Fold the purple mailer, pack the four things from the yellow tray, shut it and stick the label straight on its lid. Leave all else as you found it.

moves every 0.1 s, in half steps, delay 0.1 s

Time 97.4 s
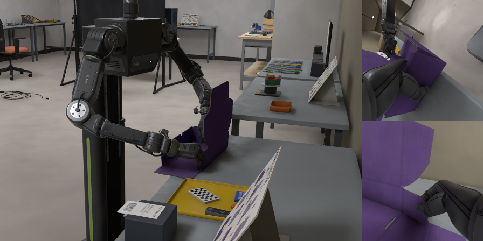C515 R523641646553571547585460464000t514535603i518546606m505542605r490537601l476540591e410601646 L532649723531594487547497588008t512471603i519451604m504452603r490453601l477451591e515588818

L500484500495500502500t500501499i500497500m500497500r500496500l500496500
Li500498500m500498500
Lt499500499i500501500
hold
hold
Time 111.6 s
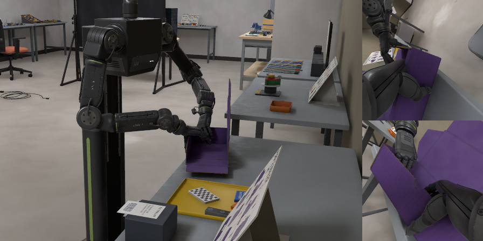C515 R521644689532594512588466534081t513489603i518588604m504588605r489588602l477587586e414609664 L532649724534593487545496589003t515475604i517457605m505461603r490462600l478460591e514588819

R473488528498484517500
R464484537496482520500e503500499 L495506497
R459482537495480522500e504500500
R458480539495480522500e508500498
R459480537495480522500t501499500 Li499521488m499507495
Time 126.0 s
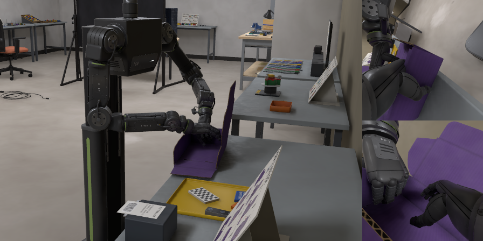C515 R535641700548585523587450504055t513506605i518573606m503573605r490574603l477575591e421613680 L531650723534594490546493588002t515473604i517457604m504460603r490463600l478460591e515589817

R468474375511502513500
R479476377520504522500e491470392
R487478383526506528500e504466402
R494480387528506532500e515464407
R496480391530506533500e521460413
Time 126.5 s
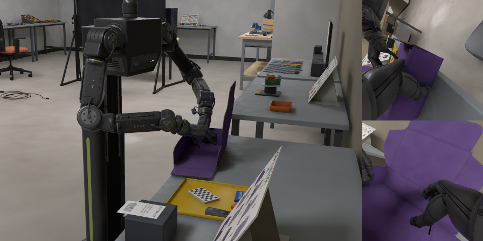C515 R529636675538587532592461497055t513506605i518573606m503573605r490574603l477575591e417607657 L531650723534594490546493588002t515474604i517457604m504460602r490463600l478460591e515589817

R496480391531506535500e524458420
R495482392531506535500
R495482392531506535500
R497482393531508535500
R502482394531508535500
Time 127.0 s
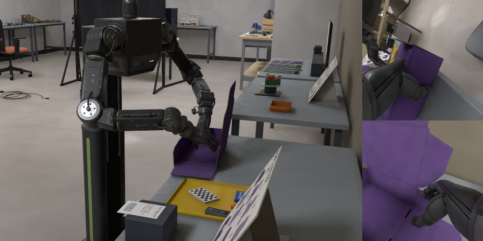C515 R527632653518585550598487487055t513506605i518573606m503573605r490574603l477575591e422599641 L531650723534594490546493588002t515474604i517457604m504460602r490463600l478460591e515589817

R511484397530506533500
R544490419522504526500
R578500449515504518500
R588524498
R574546536
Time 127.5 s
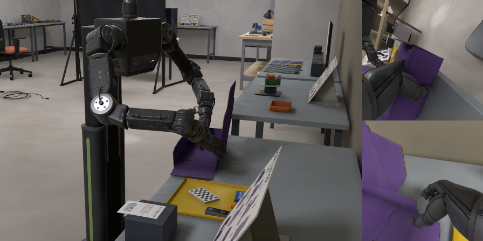C515 R534630636504576565598509483055t513506605i518573606m503573605r490574603l477575591e436592633 L531650723534594490546492588002t515474604i517457604m504460602r490463600l478460591e515589817

R545556559
R524554559
R511536543
R504520523
hold
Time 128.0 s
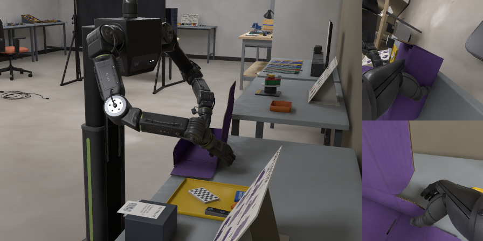C515 R542639645504576565598510482055t513506605i518573606m503573605r490574603l477575591e446595640 L531650723534594490546493588002t515474604i517457604m504460602r490463600l478460591e515589817

hold
hold
R499502502t500502500i500498500m500497500r500498500l500496500
R498504504t500504500i500496500m500495500r500496500l500494500
R500506504t500504500r500496500
R500506504t500504500i500496500m500495500r500495500l500495500
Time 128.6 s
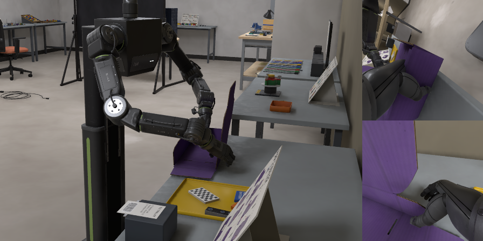C515 R541640646504576565598510482051t513507605i517571606m503571605r490572603l477571592e446595640 L531650723534594490546493588002t515474604i517457604m504460602r490463600l478460591e515589817

R499506506t500504500i500496500m500495500r500495500l500494500
Rt500504500i500495500m500495500r500495500l500494500
Rt500504500i500495500m500495500r500495500l500494500
R501502503t500504500i500495500m500495500r500494500l500495500
Rt500504500i500494500m500495500r500494500l500495500
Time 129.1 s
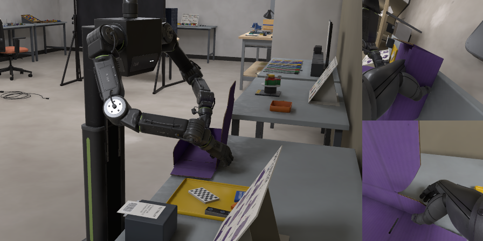C515 R541641647504576564598510482038t513513605i517564606m503563605r490565603l477563592e446596641 L531650723534594490546493588002t515474604i517457604m504460602r490463600l478460591e515589817

Rt500505500i500494500m500495500r500494500l500495500
Rt500505500i500494500m500495500r500494500l500495500
Rt500505500i500494500m500495500r500494500l500495500
Rt499505500i500494500m500495500r500494500l500495500
R500500500t499505500i500494500m500495500r500494500l500495500
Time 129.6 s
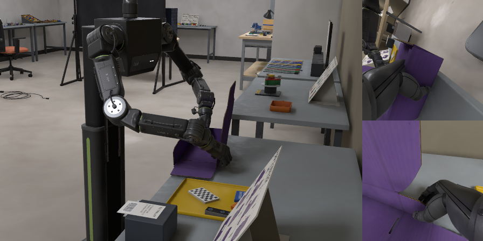C515 R541641647504576565598510482024t513519605i517556606m503556605r490556603l477555592e446596641 L531650723534594490546493588002t515474604i517457604m504460602r490463600l478460591e515589817

R496500500499500493500t500505500i500494500m500495500r500494500l500495500
R490500501497500485500t500505500i500494500m500495500r500494499l500495500
R487502502495500477500t500506500i500493500m500495500r500494499l500495500
R487502502496500475500t500506500i500493500m500495500r500494500l500495500
R492502502496500482500t500506500m500495500
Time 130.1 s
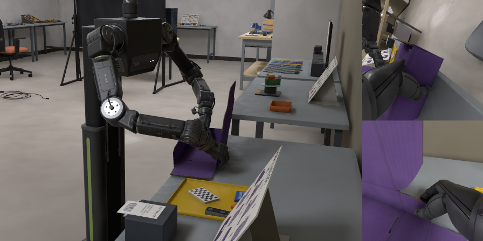C515 R540641647509577563598503482008t513527605i517547606m503548605r490546602l477547592e442597642 L531650723534594490546493588002t515474604i517457604m504460602r490463600l478460591e515589817

Rt500506500m500495500
Rt501508497i500494498m500498499r500497500l500497500
Rt503523490i499486494m501496497r500495500l500496500
Rt505534479i498479489m501493495
Rt505537476i498476487m501492495
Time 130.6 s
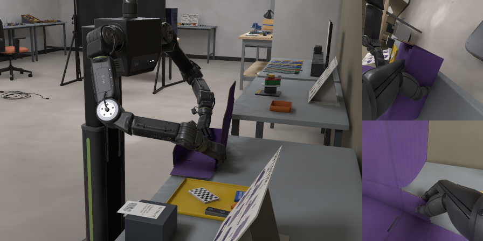C515 R539641647516577562598495482000t513532605i517543606m503543605r489541603l477542592e439599643 L531650723534594490546493588002t515474604i517457604m504460602r490463600l478460591e515589817

Rt505537476m500492495r502493496
Rt505535477i498475486m500491495r502492495
R502500501
hold
hold
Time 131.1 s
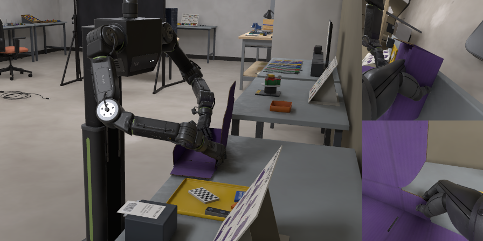C515 R539641647516577562598495482000t514533604i518543606m505542604r489539603l477540592e439599643 L531650723534594490546493588002t515474604i517457604m504460602r490463600l478460591e515589817

R498502504499500490500
R494502503497500480500
R491502504496502475500
R491502504495500472500
R491504504494500474500
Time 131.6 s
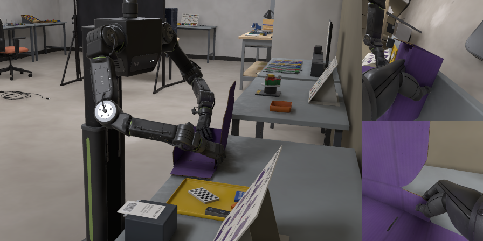C515 R538641648522576561597486482000t515533604i518543606m506541604r489538602l477540592e436600644 L531650723534594490546493588002t515474604i517457604m504460602r490463600l478460591e515589817

R491504504496500475500
Rt502535478i497473485r501497499
R498504504499500490500
R501502503
hold
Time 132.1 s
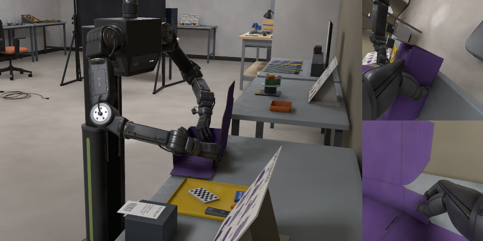C515 R537641648533573559594471482000t516534604i518544606m506541603r490535601l477540592e432603648 L531650723534594490546493588002t515474604i517457604m504460602r490463600l478460591e515589817

R501502503500500500500
hold
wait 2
R498502504498500492500t500535478i497472484m499493496r501499499
R495502504496500486500
R495502504496500482500
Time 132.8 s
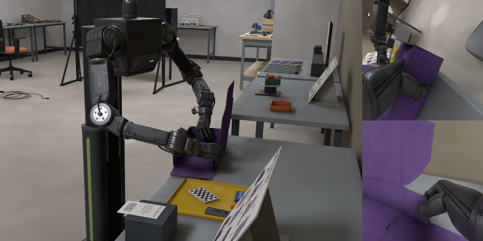C515 R537641648535573559593469482000t515534604i518544606m506541603r490535601l477540592e432603648 L531650723534594490546492588002t515474604i517457604m504460602r490463600l478460591e515589817

R495502504497500480500
R496504503497500485500r499501500
hold
R501502503i497474485r500499499
hold
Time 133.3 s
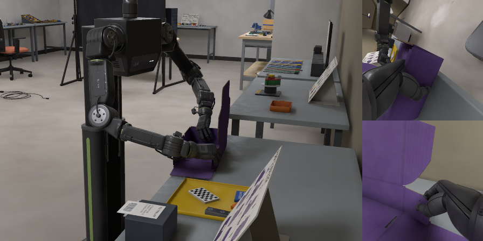C515 R536642648542570557590460483000t516534604i518544606m506541603r490536601l477540592e431605652 L531650723534594490546492588002t515474604i517457604m504460602r490463600l478460591e515589817

Rt499535478i497472484
hold
Rt498519491i499485494m498496498
Rt501500500i500499500m500499500r499500500
Rt500499500i501501500m501501500r500501500l500501500
Rt501499500i503503500m501502500r500502500l500502500
Rt500500499i501505501m501502500r500503500l500503500
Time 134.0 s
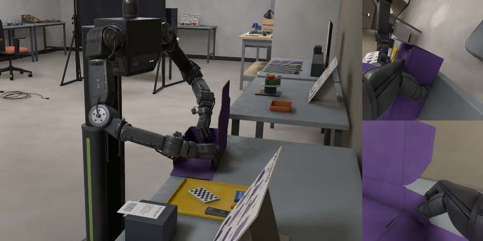C515 R536642648542570557590459483000t516531604i516545606m506542604r490535600l477540592e431605652 L531650723534594490546492588002t515474604i517457604m504460602r490463600l478460591e515589817

Rt499499499i501505500m501503500r500505500l500504500
Rt498493500i501513499m501509501r499514502l499513501
Rt496485500i501519496m500514501r499517502l499517500
Rt497481500i500519498m498519501r500524502l500521500
Rt498482500i500519499m498519500r500523501l499518500
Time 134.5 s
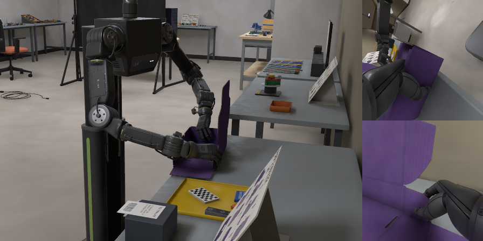C515 R536642648543570557590459483016t514524604i518553606m508552605r489548601l476552592e431606652 L531650723534594490546493588002t515474604i517457604m504460602r490463600l478460591e515589817

Rt499483500i499517501m499519500r500519501l500517499
Rt500483500i500515500m498520500r500518500l501515497
Rt500483499i500514500m498520500r500520499l501514495
Rt500486498i500512499m498516499l501511495
Ri500510498r500511499l499510495
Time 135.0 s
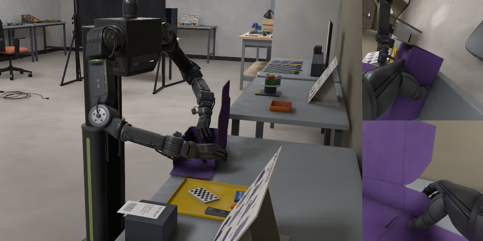C515 R536642648543570557590459483073t512496604i518581605m505582606r489580603l477579590e431606652 L531650723534594490546493588002t515474604i517457604m504460602r490463600l478460591e515589817

Rr500505499
hold
hold
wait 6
R504492493502500508500
R511478481504500523500
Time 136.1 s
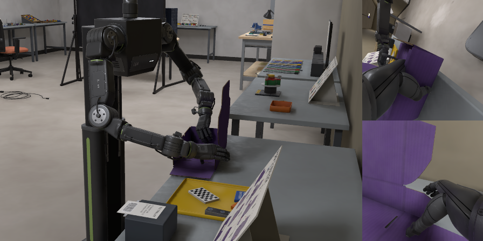C515 R536642648543570557590459483081t512488602i518591603m504591604r489591601l476589585e431606652 L531650723534594490546493588002t515474604i517457604m504460602r490463600l478460591e515589817

R516466468506498535500 L498522504
R518462460502498542500 L499518502
R513468459493496542500 L499514502
R504478463481490535500 L498510504
R497488469471486527500 L498508504
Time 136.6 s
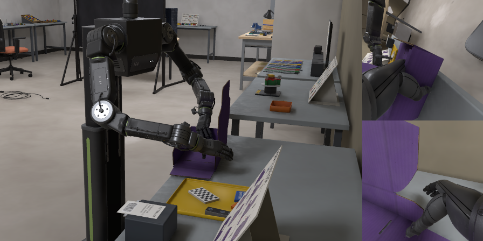C515 R538636642525577559597480484081t512488602i518591603m504591604r489592601l476589585e435599642 L531650723534594490546492588002t515474604i517457604m504460603r490463600l478460591e515589817

R491498475463482521500
R488504480461482517500
R487510486460480514500
R486510488459480512500
R486512488460478510500
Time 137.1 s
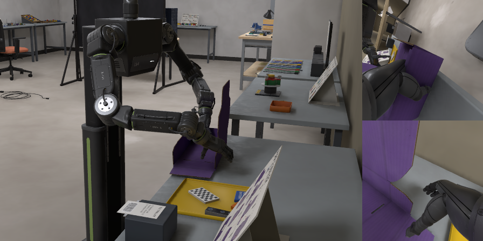C515 R536636636506592540600495498081t512488602i518591603m504591604r489592601l476589585e438593635 L531650723534594490546492588002t515473603i517457605m504460603r489463600l478460591e515589818

R486514488460478510500
R486518488460478510500
R484528487460480510500
R483542489462482511500
R483554493472486510500
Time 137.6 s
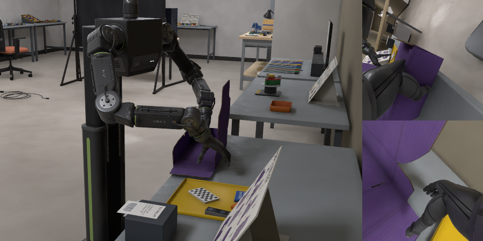C515 R533640632494599511599504514081t512488602i518591603m504591604r489592601l476589585e439590632 L531650723534593490547493588002t515473603i517457605m504460603r489463600l478460591e515589818

R488558498
R488548500492496502500
R486528504
R479510505
R469506506
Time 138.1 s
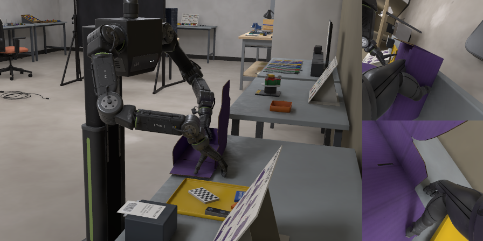C515 R530650631490600498598510519081t512488602i518591603m503592604r489592601l476589585e440591634 L531650723534593490547493588002t515473603i517457605m504460603r489463600l478460591e515589818

R459506507m501497501
R449504510m501495501
R443504512m501494502
R439504512m501493502
R440504513m500493502e449488485
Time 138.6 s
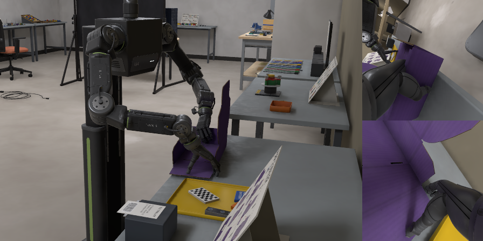C515 R522650633491600497598509519081t512488602i518591603m503594603r489592601l476589585e431592632 L531650723534594490547493588002t515473603i517457605m504459603r489463601l478460591e515589817

R443504512m500493502e450488486 Lt503465480r502504499
R456492510i500499501m500493502
R477470505
R496446503i500497501m501494502
R509430500i500499500m501498501
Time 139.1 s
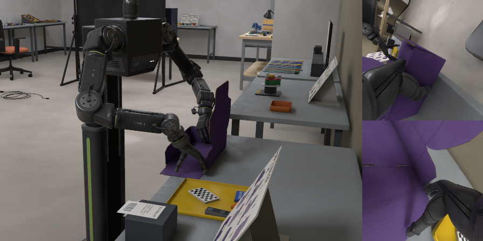C515 R512649635491600497598509519081t512488602i518591603m503589605r489592601l476589585e421589630 L531650723534593489547493588003t514473603i517457605m504459603r490461602l478460591e515589818

R509438500m500503499 Lt504465481r500506496
R504460500m500504499
Rm500504499 L501508503
Lr502504498
Lr502503499
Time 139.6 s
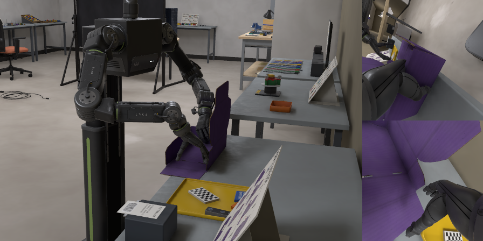C515 R514638634490599497598510519081t512488602i518590603m504590605r489592601l476589585e422586627 L531650723534593489547493588003t515473603i517457605m504459603r488462601l478460591e515589818

hold
Lr502506497
hold
hold
R499500502
hold
hold
L499500502
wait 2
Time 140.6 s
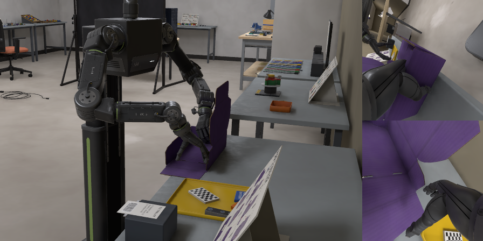C515 R514638634490599498598510519081t512488602i518590603m504591605r489592601l476589585e422586627 L531649723534593490547493588003t515473603i517457605m504459603r490461602l478460591e515589818

hold
L499498502500500500500
Lt505465481i499519490m500508496r501507496
hold
hold
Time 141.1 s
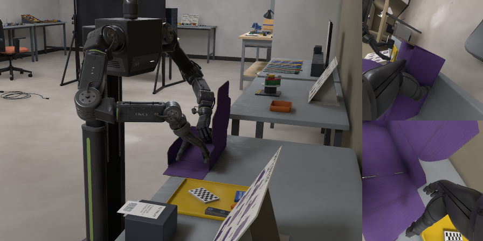C515 R514638634490599498598510519081t512488602i518590603m504591605r489592601l476589585e422586627 L531649723534594490547492588003t515473603i517456605m502459603r490462601l478460591e515589818

R502502492502492496500t501497498i500504498m500504498r500504498l500503498 L499504502t502474489i499514493m502505497r501504498
R507506483504486493500t500491495i500509494m500509494r500508495l500507495 L499508502498500499500t500492498i499504498m501501499r501500500
R512510475504480489500t502486492i500514491m500510493r500514491l500511491 L499504502t499501500i499500500m500499500r500498501l500499500
R513512473504480489500t499484489i500515489m500516488r500515489l499511489 L499492502t499501500i500499500m499498500r500497500l500498500
R514512471504480489500t500489491i500512492m500511492 L501456503t500501499i500498500m499497500r500497500l500497500
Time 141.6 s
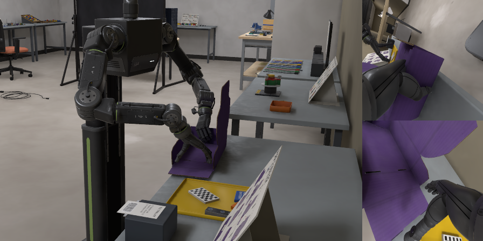C515 R515640632494600499596506527081t513477597i518601597m504600599r489602595l476598578e422586626 L531649723534593490547493588006t516475604i517455605m502459603r490462602l478460591e515589818

R513510473504480489500i500507495m500508494r500506494 L500418500497498501500t500501499i500497500m500497500r500497500l500497500
R511510472504478489500t500498497 L499394490500492504500t499505500i500491500m500491501r500493500l499492500
R510510474504478489500l499503497 L494396474500484509500t498510501i500485500m500484502r500483501l499483501
R511512476504480489500m500501499r500501500 L494424458500476516500t497515501i501482500m500480502r500480501l498479501
R511516483504480489500l499503496 L493454446500468521500t497520500i501482500m501479501r500479501l499480501
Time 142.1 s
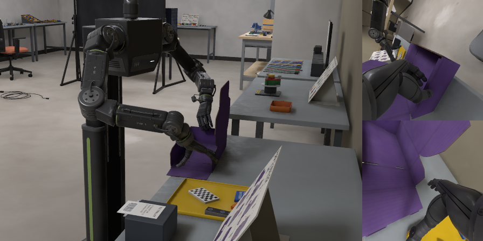C515 R518642626502600502591497542081t513469589i518610590m504610591r489611587l475602573e425586626 L531633721532594491542494590026t515483604i517443605m502446605r490449602l477447592e518586819

R511520504503482490500l499503497 L494478440501464523500t498518500i500483500m501483501r500480501l500480499
R509522525502486492500 L493488439500462525500t499511500i500487500m501486500
R503522548 L491492438500464525500t500502500r500488499l502493499
R499520556 L490494440500464525500l501496499
R497514546 L491500438501464523500r500496499
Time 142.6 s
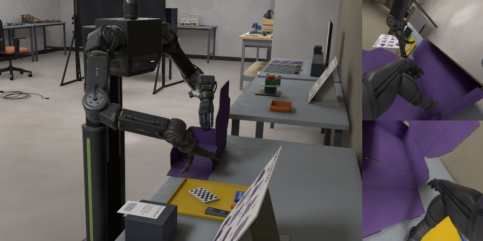C515 R521647629508600504585491551081t513469589i518610590m504611591r489611588l474605570e428588628 L529629709516599498518499598066t512501605i518422605m503423605r490424603l477423591e518594806

L492512441501464523500
L496542450501470519500
L495574463501476514500
Ri501499499 L497598480500486509500
L497606494
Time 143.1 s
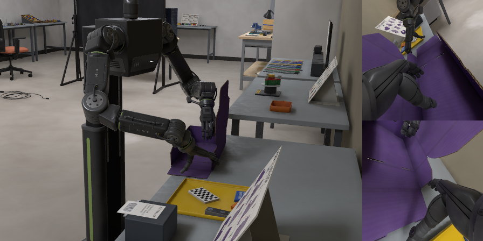C515 R520648633508600505585491551081t513469589i517610590m504611591r489611588l474605569e428590630 L528636697501600502496499600065t512499604i518422605m503422605r490422602l477422591e514601793

L497594501
Ri500501500 L498572504
L498542504
hold
L499518506
